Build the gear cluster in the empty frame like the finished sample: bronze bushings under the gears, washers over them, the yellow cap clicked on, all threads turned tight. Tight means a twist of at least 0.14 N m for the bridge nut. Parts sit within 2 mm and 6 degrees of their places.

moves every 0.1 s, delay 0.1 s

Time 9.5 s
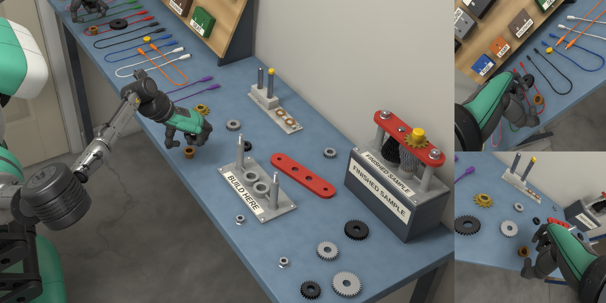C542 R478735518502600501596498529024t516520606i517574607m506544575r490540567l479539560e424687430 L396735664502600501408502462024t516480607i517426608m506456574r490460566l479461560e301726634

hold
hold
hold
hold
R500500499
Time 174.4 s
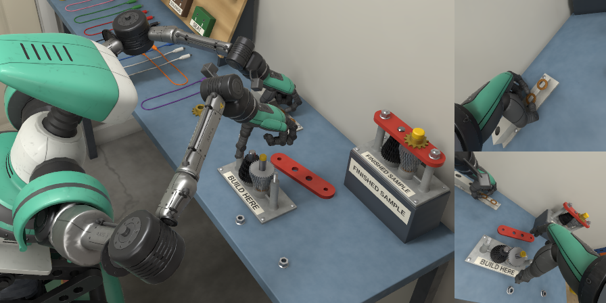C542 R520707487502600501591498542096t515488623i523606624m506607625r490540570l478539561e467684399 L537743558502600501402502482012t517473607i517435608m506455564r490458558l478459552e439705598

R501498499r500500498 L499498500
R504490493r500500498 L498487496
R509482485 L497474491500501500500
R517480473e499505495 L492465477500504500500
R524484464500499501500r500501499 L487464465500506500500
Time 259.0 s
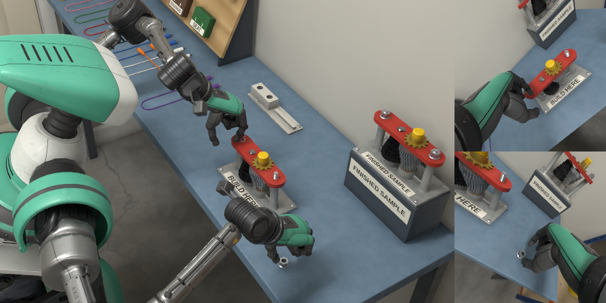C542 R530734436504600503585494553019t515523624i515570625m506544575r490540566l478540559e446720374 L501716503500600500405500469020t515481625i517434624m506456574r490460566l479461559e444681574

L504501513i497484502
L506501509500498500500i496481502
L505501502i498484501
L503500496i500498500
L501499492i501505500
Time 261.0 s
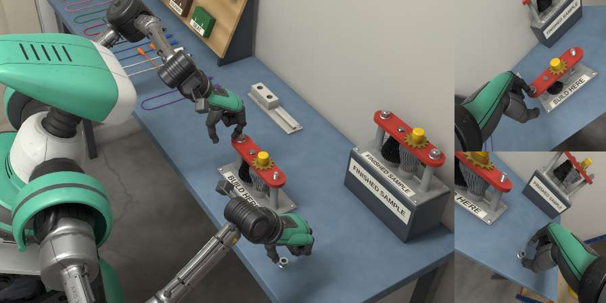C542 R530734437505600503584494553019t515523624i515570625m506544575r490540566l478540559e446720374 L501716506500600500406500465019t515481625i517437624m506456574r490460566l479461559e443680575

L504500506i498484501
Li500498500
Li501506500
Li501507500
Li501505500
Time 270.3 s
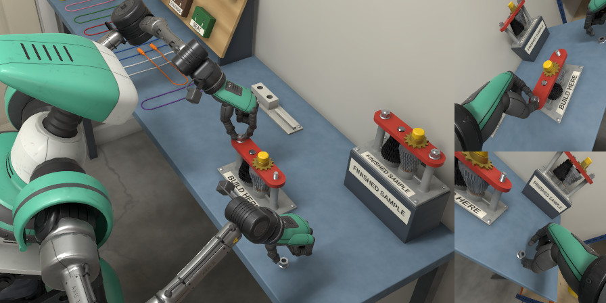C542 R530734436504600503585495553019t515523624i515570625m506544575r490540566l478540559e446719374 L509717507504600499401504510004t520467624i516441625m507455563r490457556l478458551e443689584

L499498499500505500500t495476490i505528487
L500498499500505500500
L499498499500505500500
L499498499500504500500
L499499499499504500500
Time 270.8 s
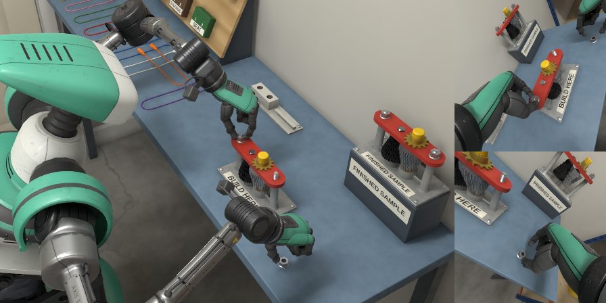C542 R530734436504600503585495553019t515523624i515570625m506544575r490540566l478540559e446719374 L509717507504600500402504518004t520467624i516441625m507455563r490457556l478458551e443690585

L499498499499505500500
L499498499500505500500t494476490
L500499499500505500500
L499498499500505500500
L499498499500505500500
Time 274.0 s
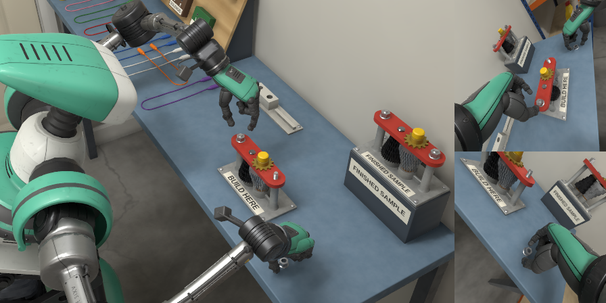C542 R529741436503600504563494578018t514524624i515570625m506544575r490540566l478540559e446720373 L509709507504600498408505538017t516476624i515430626m507457572r490460564l478460557e443692586

hold
Lm500500502r500500501
hold
Rt501500500 L501500500
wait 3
R500501500t501504500i500496500
R500500500t501509500i501490500
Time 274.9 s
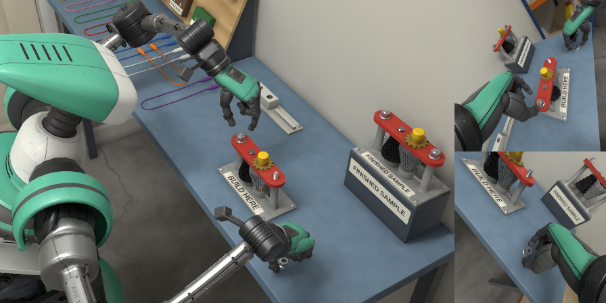C542 R529741436503600504563495578018t515524624i515570625m506544575r490540566l478540559e446720373 L509709507504600498408505538017t515476624i515430626m506457574r490460566l479461560e443692586

Rt501511500i501488500
Rt500510500i500495500
Rt500503500i500495500
Rt500501499i500496499m500500499r500500499
Rt501505498i502491497m500500497r500500498l501500498
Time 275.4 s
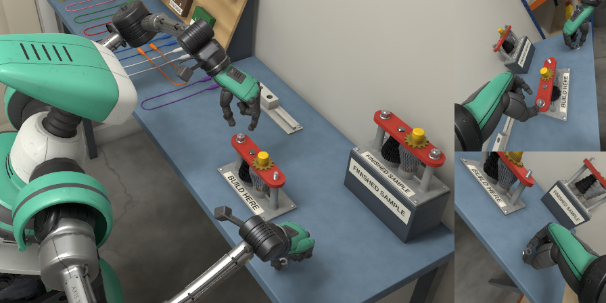C542 R529741436503600504563495578006t515532625i515561626m506544575r490540566l478540559e446720373 L509709507504600498408505538017t515476624i515430626m506457574r490460566l479461560e443692586

Rt501510497i502488496r500500497
Rt501511497i502490496m500500497r500500497l501500497
Rt501512497i501489497m500500497r500500497
Rt501511497m500500497r500500497l500500498
Rm500500497r500500497l500500498
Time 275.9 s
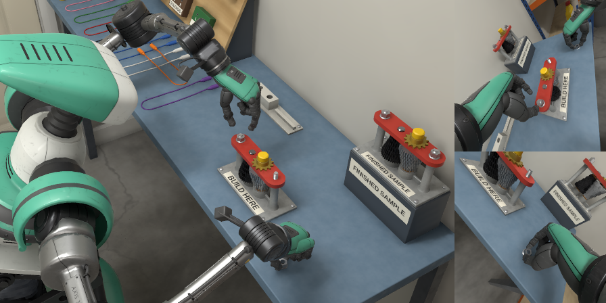C542 R529741436503600504563495577005t515531624i516559625m506544571r490540563l479540556e446720373 L509709507504600498408505538017t515476624i515430626m506457574r490460566l479461560e443692586

hold
Rm500500497r500501497l500501498
hold
Rm500500497r500501497l500501498
hold
Rm500500497r500501498l500501498
hold
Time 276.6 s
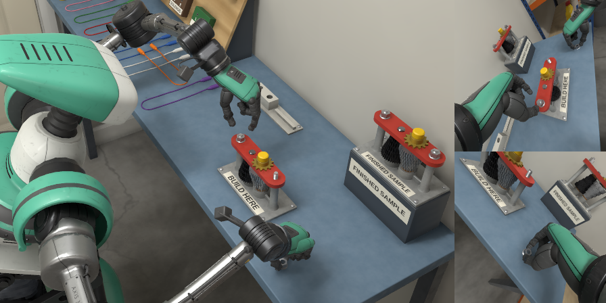C542 R529741436503600504563495577005t515531624i516558626m506544565r490541558l478541553e446720373 L509709507504600498408505538017t515476624i515430626m506457574r490460566l479461560e443692586

R500501500
Rm500501499r499502499
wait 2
R500489502
R500476505
R499463513500499500500
R498459521
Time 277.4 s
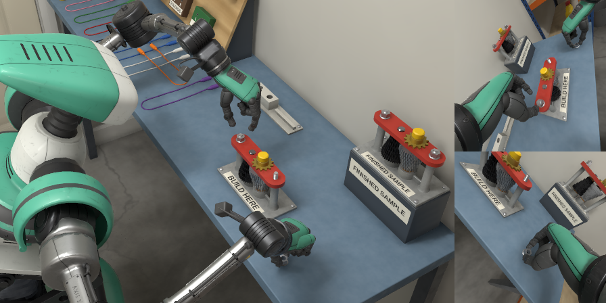C542 R530737437503600504563494577005t515531624i516559626m506545562r490543556l478542551e447719374 L509709507504600498408505538017t515476624i515430626m506457574r490460566l479461560e443692586

R498458529500498500500
R498461534
R497464538500498500500
R497467540500498500500e518472518
R497471542500498500500
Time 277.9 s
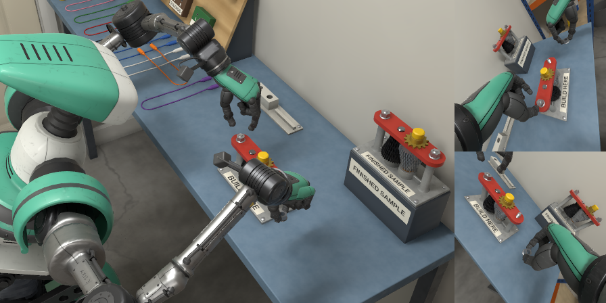C542 R528717452503600504561495579005t515531624i516559626m506545562r490543556l478542551e455704380 L509709507504600498408505538017t515476624i515430626m506457574r490460566l479461560e443692586

R497475543500498500500
R497480539501498499500
R497486533501498499500
R497495523
R498501515
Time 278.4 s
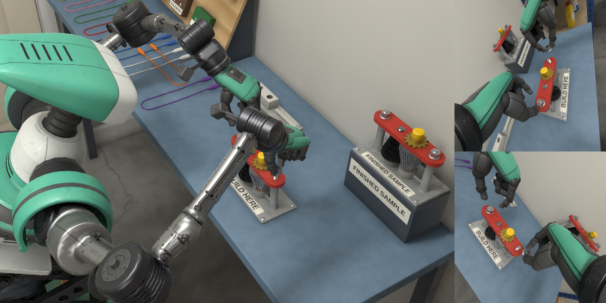C542 R527706470503600504558495581005t515531624i516559626m506545562r490543556l478542551e463692390 L509709507504600498408505538017t515476624i515430626m506457574r490460566l479461560e443692586

hold
R500501502
hold
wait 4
R499508500500499500500
R499515499499499500500
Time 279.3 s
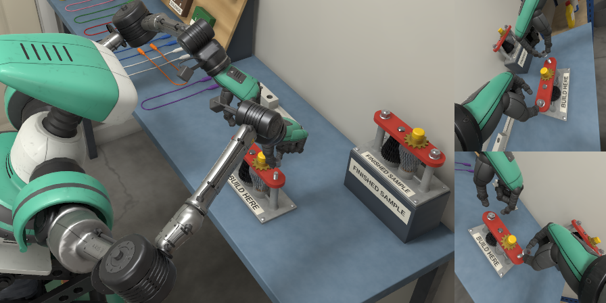C542 R527706476503600505557494582005t515531624i516559626m506545562r490543556l478542551e464690392 L509709507504600498408505538017t515476624i515430626m506457574r490460566l479461560e443692586

R500517499
R500512500
R500510500
R500509500500501500500
R500506500500507500500
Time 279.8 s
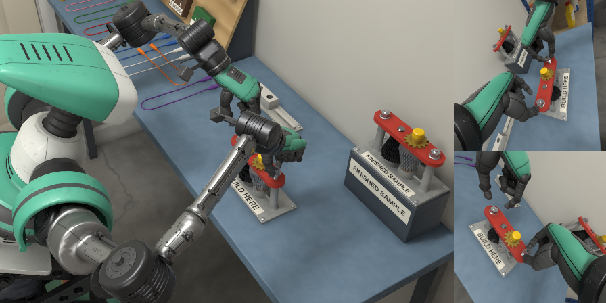C542 R527713475503600504557495582005t515531624i516559626m506545562r490543556l478542551e464693390 L509709507504600498408505538017t515476624i515430626m506457574r490460566l479461560e443692586

R500502500500514500500
R499499500500518500500
R499499500500519500500
R500499500500519499500
R500499499500519499500
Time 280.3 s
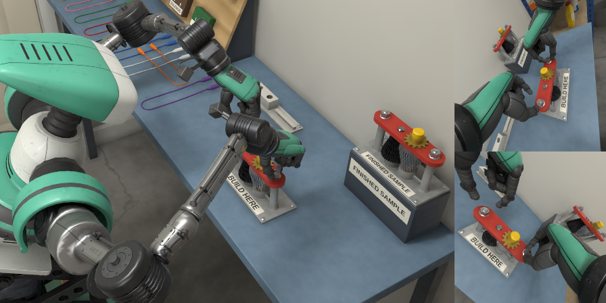C542 R527714476503600504574495567005t514532624i516559626m506545562r490543556l478542551e462691389 L509709507504600498408505538017t515476624i515430626m506457574r490460566l479461560e443692586

R500499499500519500500
R500499499500518500500e501494505
R499499500500518500500 Le499498500
R499499500500519500500
R500499499499519500500t503511497i502489496
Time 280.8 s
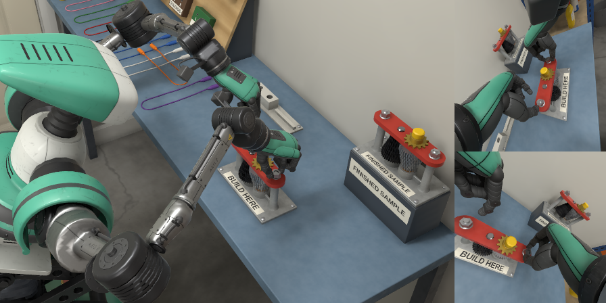C542 R527714475505600503591494540005t515532624i516559626m506545562r490543556l478542551e462688391 L509709507504600498408505538017t515476624i515430626m506457574r490460566l479461560e443692586

R500499499499517500500
R499499499500511500500
R499499500
hold
hold
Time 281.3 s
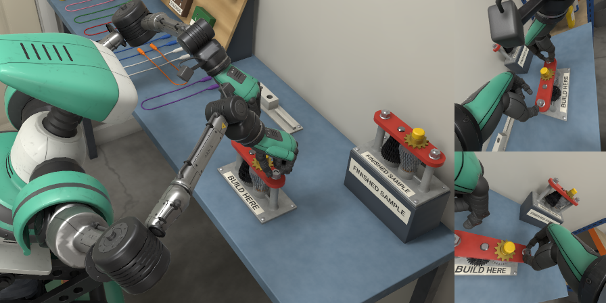C542 R527714475505600502598495518005t515532624i516559626m506545562r490543556l478542551e462683394 L509709507504600498408505538017t515476624i515430626m506457574r490460566l479461560e443691586

hold
Rt501506498i501494498
Rt501500500i500499500
Rt500499500i500501500
Rt500498500i500501500
Rt500498500i500502500
Rt500497500i499502500
Rt500492500i499510499m500499504r500498504l501498502
Rt500489500i499513499m500500505l501498503
Rt500493500m500498508r500498507l501498506
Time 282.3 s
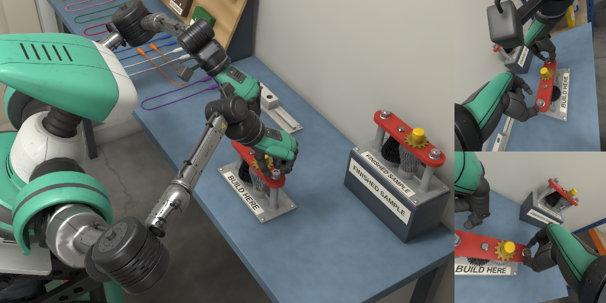C542 R527714475505600502598495518013t515526624i515564626m506545563r490543556l478541551e462683395 L509709507504600498408505538017t515476624i515430626m506457574r490460566l479461560e443691586

Ri500505500m500500506r500500504
Rm500500505r500500504l500499503
Rm500500504l500500502
R499499499499501501500r500500502
R499498499499500504500r500500502l501500502
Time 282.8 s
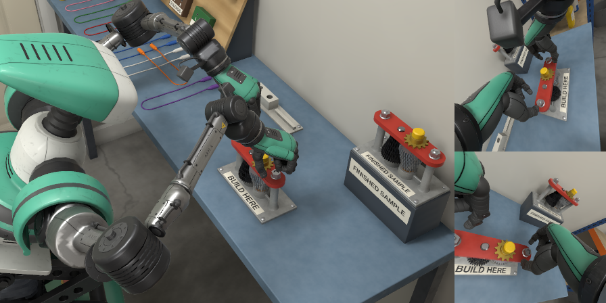C542 R527714475505600502598495518025t515519624i515574625m506544573r490541564l478539558e462683395 L509709507504600498408505538017t515476624i515430626m506457574r490460566l479461560e443691586

R496498499499500505500
R492500499r500499501
R488501497
R486502497
R487502495
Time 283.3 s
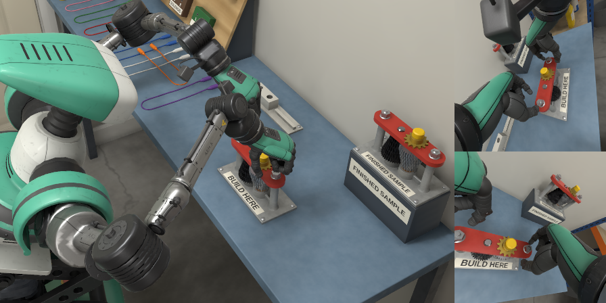C542 R525714475500600500598500518025t515519624i515574625m506544574r490541566l479539560e461683395 L509709507504600498408505538017t515476624i515430626m506457574r490460566l479461560e443691586

R491502491
R494501488500499501500i500492500
R494501489i500488500
R495500494500498500500i501487499
R496499499i502489499
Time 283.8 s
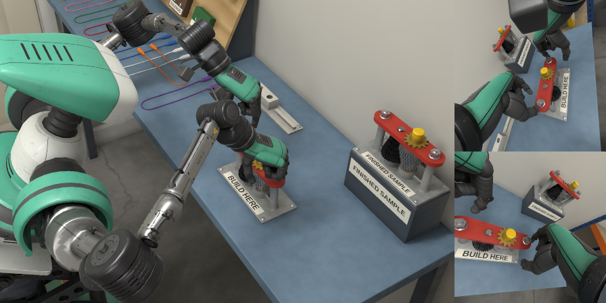C542 R521715471500600501598500519028t515519624i514581626m506544574r490540566l479539560e459686390 L510709507504600498408505538017t515476624i515430626m506457574r490460566l479461560e443691586

R498499503i501496499
R499500507i500502500
R500500510500499500500i500504501
R501500514500498500500i500506501
R503500516i500508501
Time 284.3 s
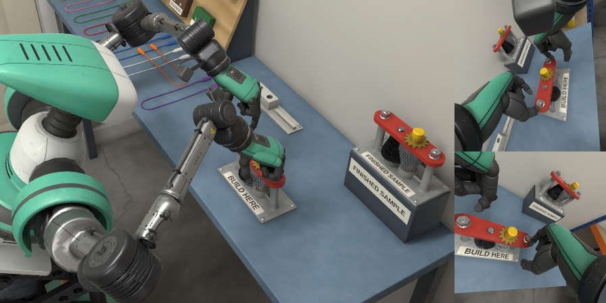C542 R519715471501600500598499520021t515519624i515568624m507544574r490540566l479539560e459685390 L509709507504600498408505539017t515476624i515430626m506457574r490460566l479461560e443691586

R505501516500498500500i500513502
R506502512i500517502
R506502506500499501500i499519503
R504500500500499501500i499514501
R502499496i500499500
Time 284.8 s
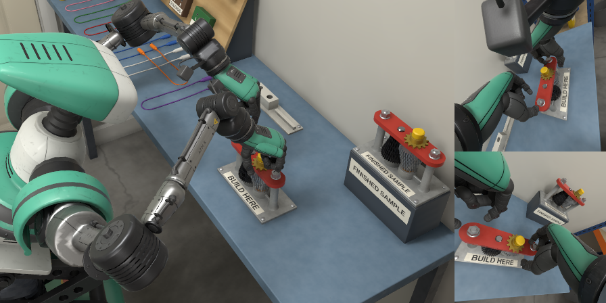C542 R521715478500600500597500522026t515519624i516578626m506544574r490540566l479539560e461682395 L509709508504600498408505538017t515476624i515430626m506457574r490460566l479461560e443691586

R500499493500499499500i500493499
R500500490500499499500e499511491
R499500487500498500500i500495500e498512490
R498500485i499494499
R496499485i499491499
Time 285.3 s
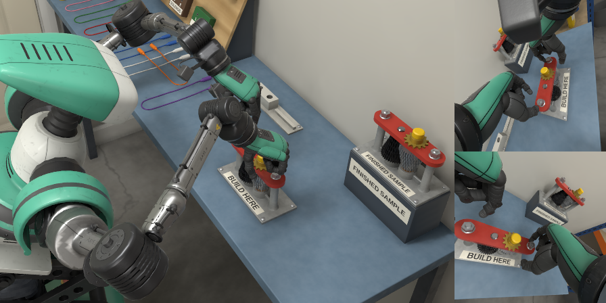C542 R521715474501600500597499525028t515519624i516581626m506544574r490540566l479539560e461686392 L509709508504600498408505538017t515476624i515430626m506457574r490460566l479461560e443691586

R494500488500500500500i499488499
R494500493500499500500i500487499
R496500499i501490499
R498500503500499500500i500499500
R499500507500499500500i500504501
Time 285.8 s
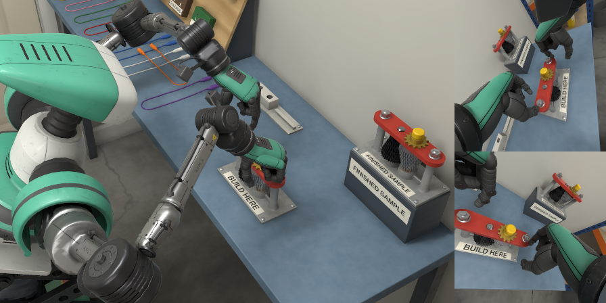C542 R520715469501600501597499526023t515519624i515571625m506544574r490540566l479539560e458689388 L509709507504600498408505539017t515476624i515430626m506457574r490460566l479461560e443691586

R499499510i500505501
R500499514500498500500i501505501
R501500517i501507501
R503500518i501511501
R505501513500498500500i500516502
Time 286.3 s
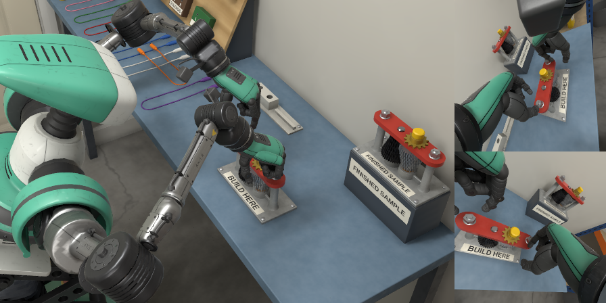C542 R519715473501600500596499527019t515519624i516563624m507544574r490540566l479539560e460686391 L509709506504600498408505539017t515476624i515430626m506457574r490460566l479461560e443691586

R506501506i499518502
R504500500
R502499496500499500500i499498500
R501499493i500494500
R500500490500499500500
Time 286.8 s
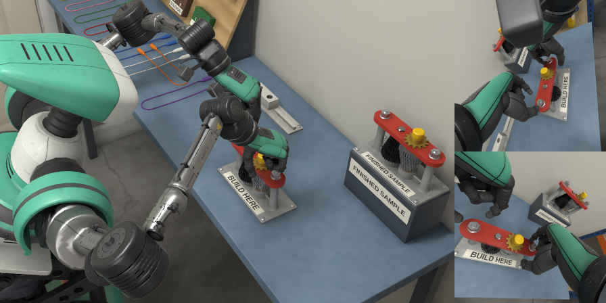C542 R521715477500600500596500529028t515519624i515581626m506544574r490540566l479539560e461685393 L509709507504600498408505538017t515476624i515430626m506457574r490460566l479461560e443691586

R499500487500499500500i500494499
R498500485500499500500
R497500486i499490499
R496500488500499500500i499486499
R495499493i500486499
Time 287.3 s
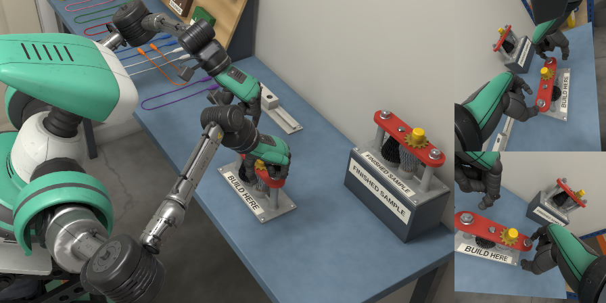C542 R522715472501600501595499531029t515519624i515583626m506544574r490540566l479539560e459688389 L510709507504600498408505538017t515476624i515430626m506457574r490460566l479461560e443691586

R496499498i501489499
R497499503499499500500i501498500
R498500506i500504500
R499500510500499500500i500505501
R500500513i500506501
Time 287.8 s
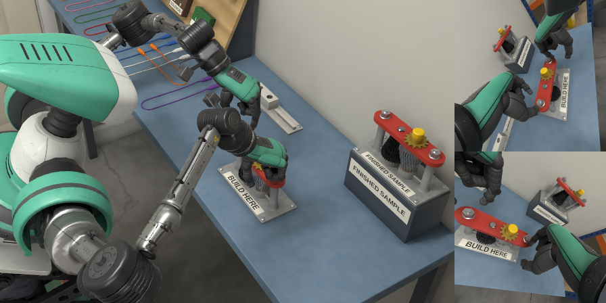C542 R520715470501600500595499533022t515519624i515569625m506544574r490540566l479539560e458689388 L509709507504600498408505538017t515476624i515430626m506457574r490460566l479461560e443691586

R501500516501498500500i501509501
R502500517i500513502
R504502513500498501500i500517502
R505502507i499520502
R504501501500499500500i499515501
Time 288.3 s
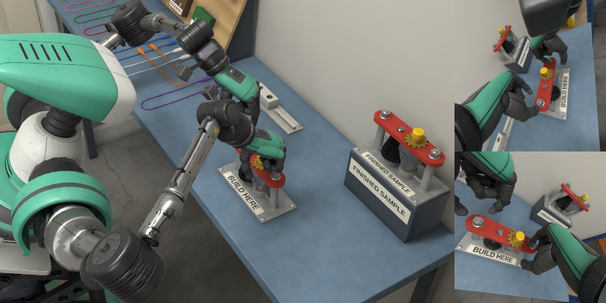C542 R520715476500600501594499535022t515519624i516570625m506544574r490540566l479539560e460686392 L509709507504600498408505538017t515476624i515430626m506457574r490460566l479461560e443691586

R502499496i499500500
R501498493500499500500i500493500
R501499490500498500500i500492500
R501500488i500494500
R500500485i499493499
